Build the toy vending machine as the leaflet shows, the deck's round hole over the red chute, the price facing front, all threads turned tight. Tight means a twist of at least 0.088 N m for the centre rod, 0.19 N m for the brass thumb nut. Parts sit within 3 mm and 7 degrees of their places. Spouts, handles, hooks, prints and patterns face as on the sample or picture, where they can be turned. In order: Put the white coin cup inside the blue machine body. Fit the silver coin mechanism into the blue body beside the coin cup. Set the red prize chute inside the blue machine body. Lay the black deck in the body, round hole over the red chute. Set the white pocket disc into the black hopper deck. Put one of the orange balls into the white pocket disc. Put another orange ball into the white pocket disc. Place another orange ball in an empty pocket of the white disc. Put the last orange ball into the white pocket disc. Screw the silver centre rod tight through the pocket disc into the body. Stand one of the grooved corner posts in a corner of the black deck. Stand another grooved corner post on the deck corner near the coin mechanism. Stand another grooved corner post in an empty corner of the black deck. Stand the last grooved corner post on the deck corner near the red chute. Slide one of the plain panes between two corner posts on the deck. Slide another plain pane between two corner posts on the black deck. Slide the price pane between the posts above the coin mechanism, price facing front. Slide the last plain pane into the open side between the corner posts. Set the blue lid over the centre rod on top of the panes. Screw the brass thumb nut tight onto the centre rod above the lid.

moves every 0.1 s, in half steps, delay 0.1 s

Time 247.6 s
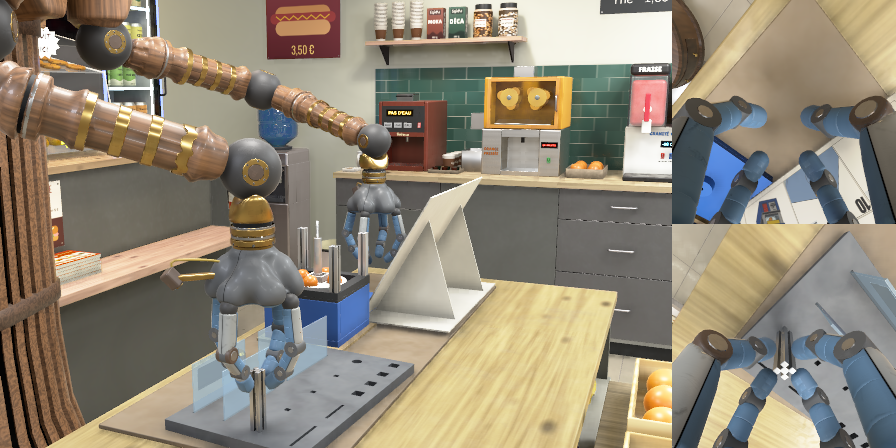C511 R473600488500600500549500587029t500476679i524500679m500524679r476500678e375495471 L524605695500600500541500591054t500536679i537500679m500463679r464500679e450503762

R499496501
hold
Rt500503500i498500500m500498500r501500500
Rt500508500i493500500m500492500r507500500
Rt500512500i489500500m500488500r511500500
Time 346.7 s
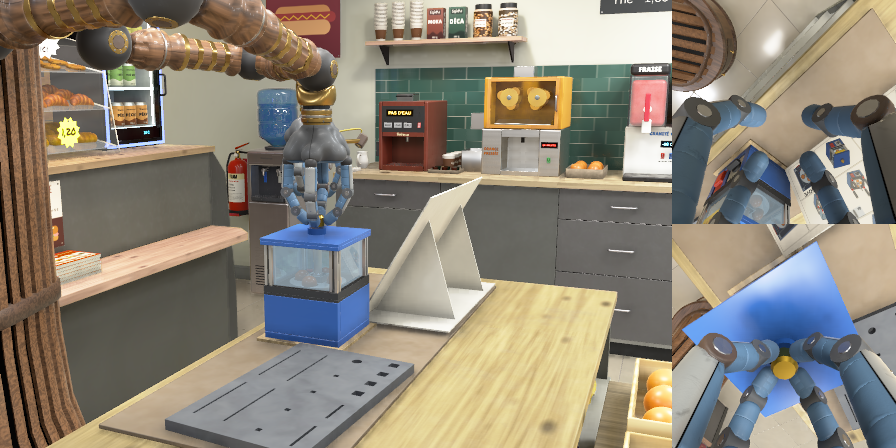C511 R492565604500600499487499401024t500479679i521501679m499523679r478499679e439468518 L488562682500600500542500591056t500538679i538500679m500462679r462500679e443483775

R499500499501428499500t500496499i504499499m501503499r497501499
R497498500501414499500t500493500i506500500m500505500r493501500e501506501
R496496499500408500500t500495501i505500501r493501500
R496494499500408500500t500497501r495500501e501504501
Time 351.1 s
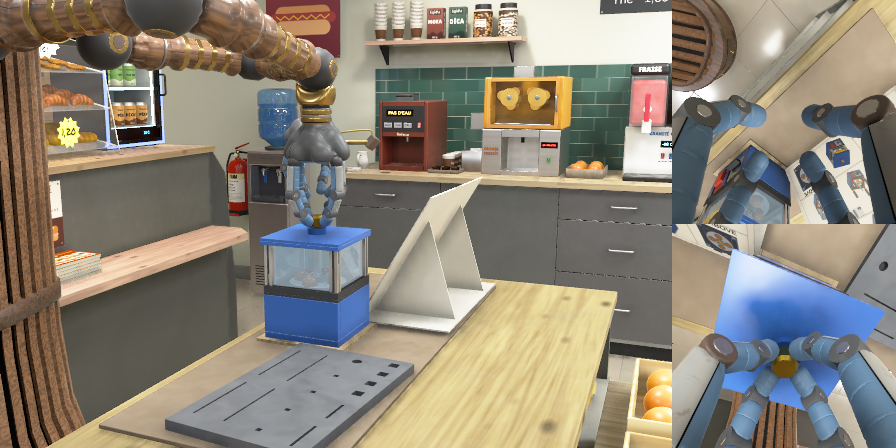C511 R492565604500600500417500444023t500479679i521499679m500522679r479501679e439471517 L488562682500600500542500591056t500538679i538500679m500462679r462500679e443484775

R499498499500592500500t500517489i472501482m499472482r527499482e504502507
R497496500500594500500t500518489i470501481m499470481r529499481
R497494500499594499500e501498501
R499496499499594499500
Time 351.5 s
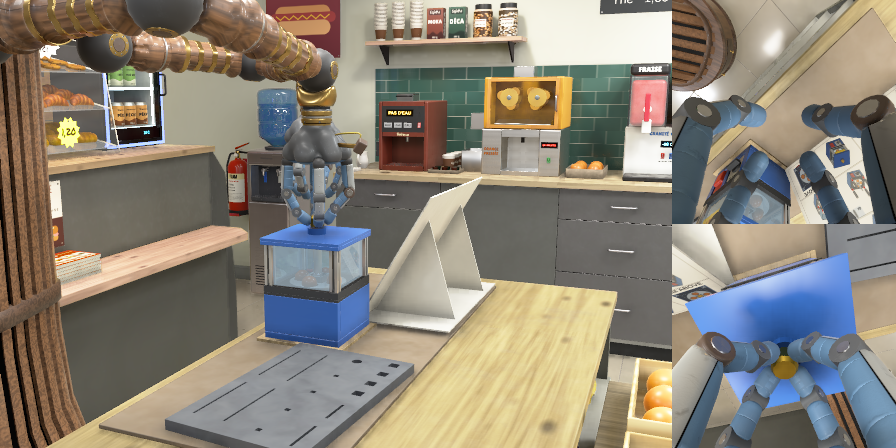C511 R492565604499600500401499511019t500481677i520499678m501520678r481500678e439471517 L488562681500600500542500591056t500538679i538500679m500462679r462500679e443484775

R499496499500592500500i470502481e501500501
R497494500500592500500
R497496500499594499500e501502501
R497496500499594499500e501500501
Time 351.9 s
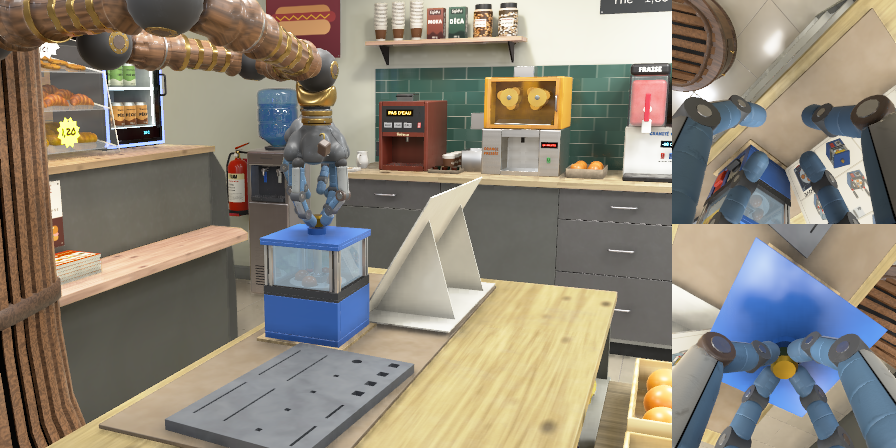C511 R492565604499600500432500573019t500480677i520499678m501519678r481500678e439471517 L488562682500600500542500591056t500538679i538500679m500462679r462500679e442483775

R497496500500594500500e503500506
R497496500500594500500
R497494500500592500500e501502501
R499496499500592500500
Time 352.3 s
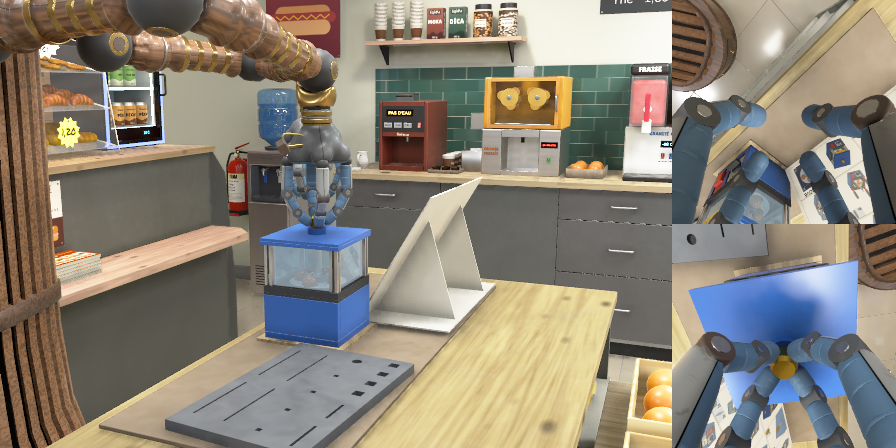C511 R492565604499600500498500600019t500480677i520498678m501519678r481500678e439470517 L488562681500600500542500591056t500538679i538500679m500462679r462500679e442483775

R497496500500594500500e501498501
R496496499499594499500
R497496500499592499500e504500507
R497496500500592500500e503498506
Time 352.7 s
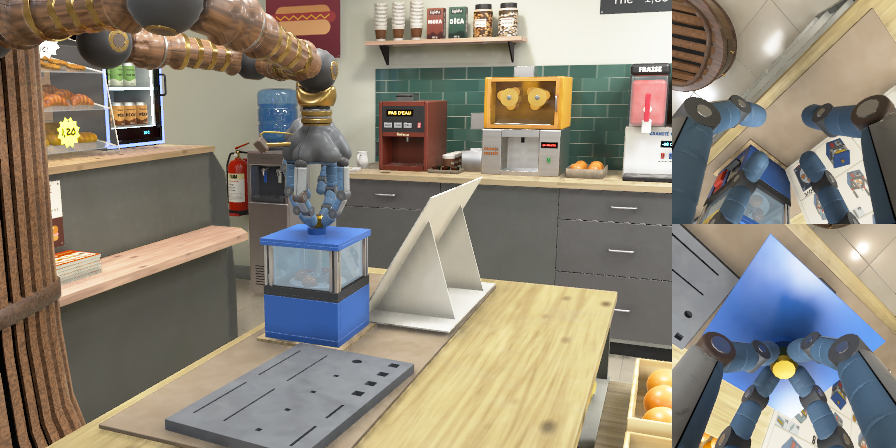C511 R492565604500600500564500576019t500480677i520498678m500519678r481500678e439470517 L488562682500600500542500591056t500538679i538500679m500462679r462500679e442483775

R497496500500594500500
R499496499500594500500e501502501
R497496500501594499500i471503480r529499481
R497496500501594499500e501500501
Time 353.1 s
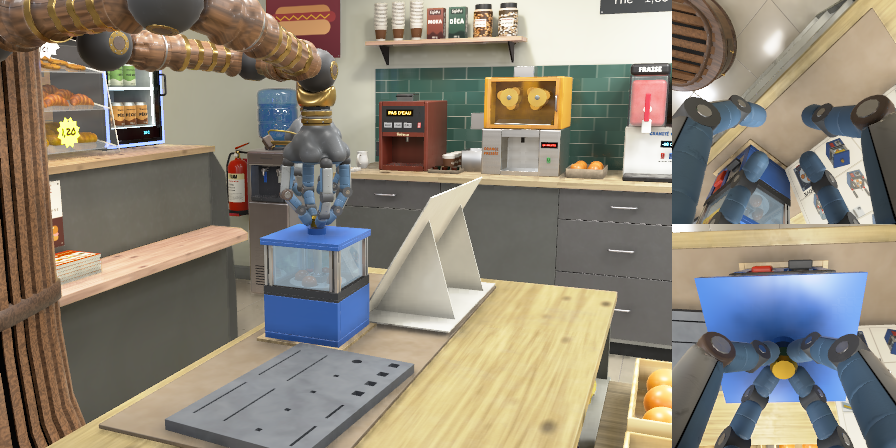C511 R492565604500600500599500515019t500480677i519498678m500519678r481500678e439470517 L488562682500600500542500591056t500538679i538500679m500462679r462500679e442483775

R497496500500592500500
R497496500500592500500e504498507
R497496500500594500500
R497496500500594500500e503498506
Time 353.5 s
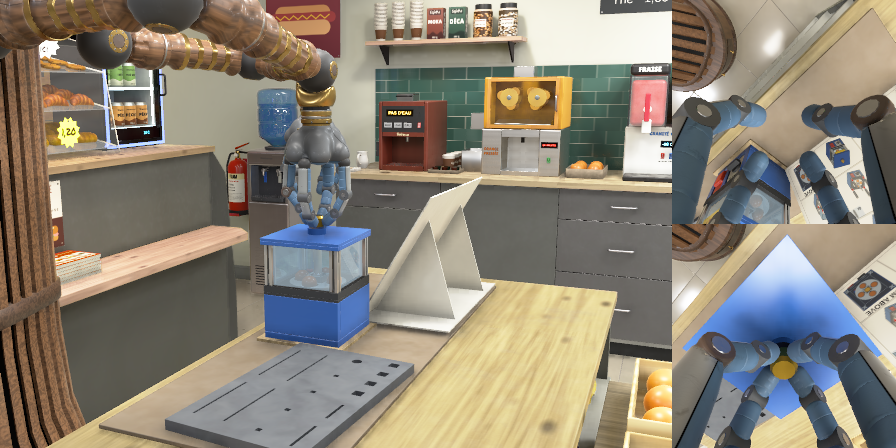C511 R492565604500600500584500446019t500480677i519499678m500519678r481500678e439469517 L488562681500600500542500591056t500538679i538500679m500462679r462500679e443483775

R497496500501592499500
R497496500501592499500e501500501
R497496500500594500500
R497496500500588500500e504498507
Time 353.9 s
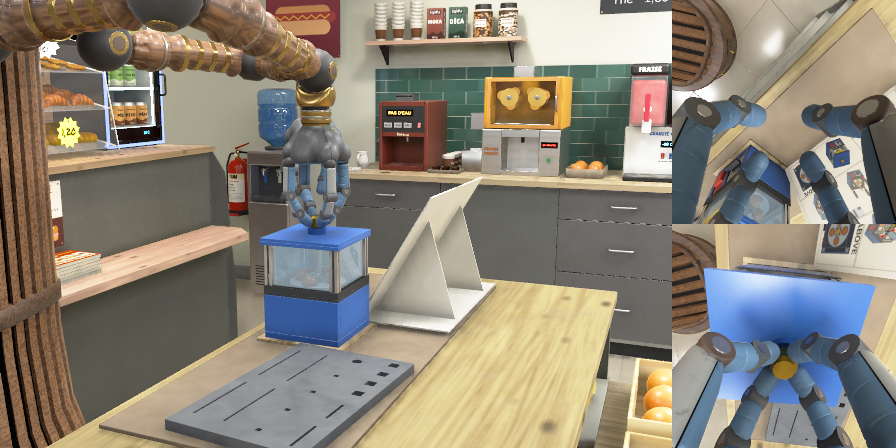C511 R492565604500600500527500404019t500480677i519499678m500519678r481500678e439468517 L488562682500600500542500591056t500538679i538500679m500462679r462500679e442483775

R497496500501568499500
R497496500501544499500
R499496499500522500500
hold
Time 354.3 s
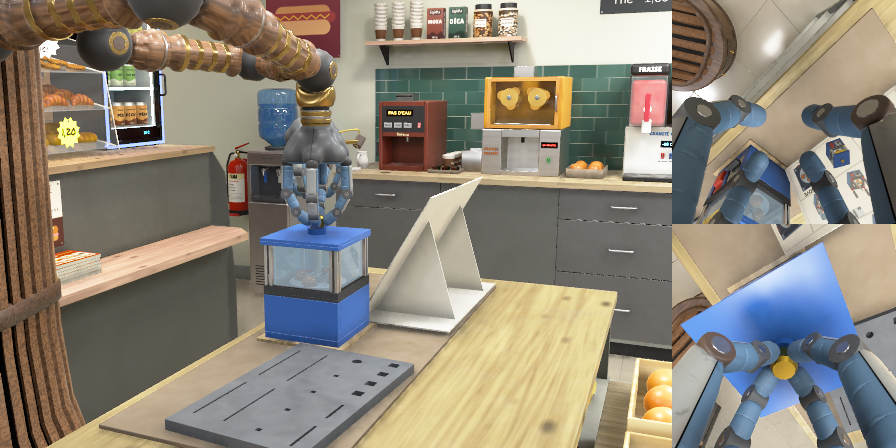C511 R492565604500600500482500402019t500480677i519499678m500519678r481500678e439468517 L488562681500600500542500591056t500538679i538500679m500462679r462500679e443484775

R497496500
hold
Rt500513493i479502487m500479488r521499487
R497496500501500499500t500504498i493501497m500494497r507500497
R497496500501502499500t500499500i501500500m500501500r499500500
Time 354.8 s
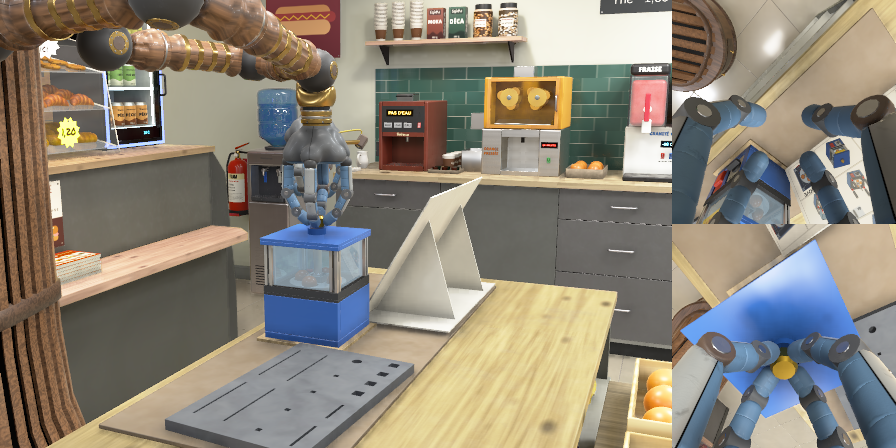C511 R492565604500600500481500402020t500480677i520499678m500520678r480500678e439468517 L488562682500600500542500591056t500538679i538500679m500462679r462500679e443484775

R497496500500500500500t500499500i501500500m500501500r499500500
R499498499500490500500t500498499i501500499m500501499r499500499
R499498499500468500500t500498499i502500499m500501499r498500499
R497498497500448500500t500495500i505500499m500505499r494500499e501502501
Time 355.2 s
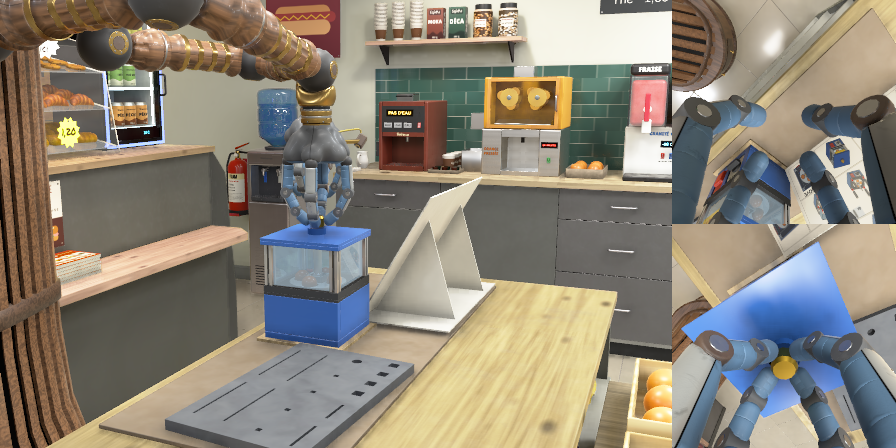C511 R492565604500600500492500400026t500478677i522499678m499523678r477500678e439468517 L488562682500600500542500591056t500538679i538500679m500462679r462500679e442484775

R497498497500428500500t500494501i506500500m501506500r493500500
R496498499500412500500t500496502i505500501r495500501e501504501
R496500499500408500500
R499498499500408500500t500499501m500501501e501504501
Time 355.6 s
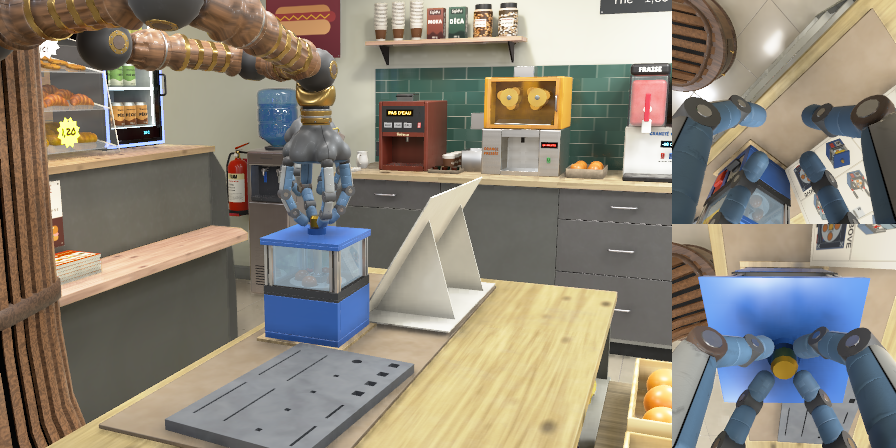C511 R492565604500600500552500415037t500472679i528499678m500528678r471500679e439469517 L488562682500600500542500591056t500538679i538500679m500462679r462500679e442483775

R499498499500408500500
R497498497500408500500e501506501
R497500497500406500500
R497498497500406500500e501506501
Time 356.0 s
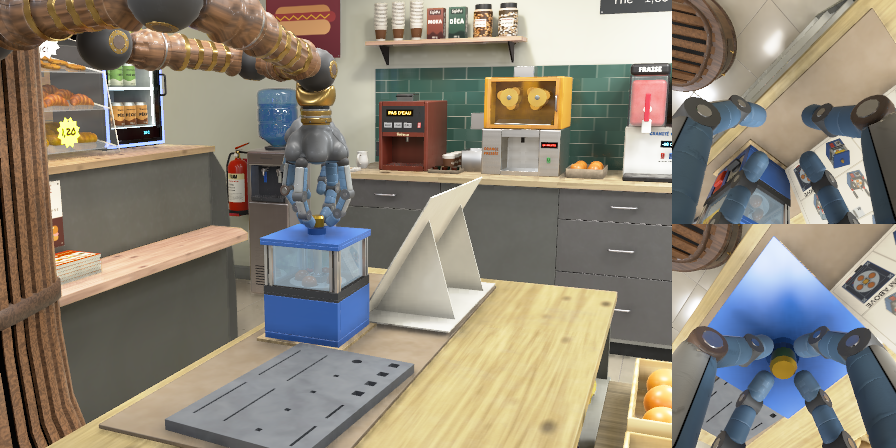C511 R492565604500600500595500470038t500472679i528499678m500529679r471500679e439469517 L488562682500600500542500591056t500538679i538500679m500462679r462500679e443483775

R497498497500408500500e501504501
R497498497500408500500e504500507
R497500500500408500500
R497498500500408500500e503510503
